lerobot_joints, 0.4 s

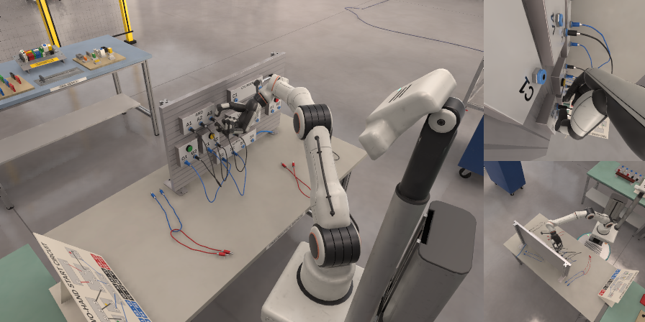R joints 49 45 62 21 107 46, 696 -333 329, 71 70 5, -7 14 -99, 10, tips 24 44 154, 25 90 157, 9 62 105, -14 57 94, -30 56 85. Torso joints 531. Base. Camera -31 654 1093, 40 -67 -63, -85 -52 1
{"j1.pos": 49.1, "j2.pos": 45.4, "j3.pos": 62.0, "j4.pos": 21.1, "j5.pos": 107.1, "j6.pos": 45.9, "grip.pos": 8, "thumb_x.pos": 24.0, "thumb_y.pos": 44.1, "thumb_z.pos": 154.5, "index_x.pos": 24.7, "index_y.pos": 89.7, "index_z.pos": 156.9, "middle_x.pos": 8.7, "middle_y.pos": 61.8, "middle_z.pos": 105.3, "ring_x.pos": -14.1, "ring_y.pos": 56.9, "ring_z.pos": 94.0, "little_x.pos": -30.4, "little_y.pos": 55.5, "little_z.pos": 84.5, "t1.pos": 530.8, "forward.pos": 0.0, "left.pos": 0.0, "turn_left.pos": 0.0}

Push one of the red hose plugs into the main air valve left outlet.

{"j1.pos": 53.1, "j2.pos": 43.4, "j3.pos": 64.6, "j4.pos": 16.6, "j5.pos": 112.1, "j6.pos": 33.3, "grip.pos": 8, "thumb_x.pos": 23.9, "thumb_y.pos": 43.9, "thumb_z.pos": 154.4, "index_x.pos": 24.6, "index_y.pos": 89.3, "index_z.pos": 156.8, "middle_x.pos": 8.6, "middle_y.pos": 62.1, "middle_z.pos": 105.9, "ring_x.pos": -14.2, "ring_y.pos": 57.2, "ring_z.pos": 93.2, "little_x.pos": -30.2, "little_y.pos": 55.9, "little_z.pos": 84.0, "t1.pos": 530.8, "forward.pos": 0.1, "left.pos": 0.0, "turn_left.pos": 0.0}
